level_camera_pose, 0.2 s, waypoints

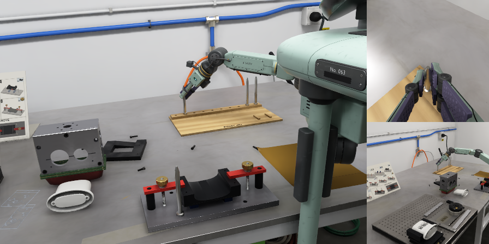R -21 401 1435, -61 71 36, 51 0 86, 11. Base. Camera 516, -2 35 94, 100 6 0
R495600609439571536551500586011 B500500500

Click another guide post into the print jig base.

R495595609439571536551500586000
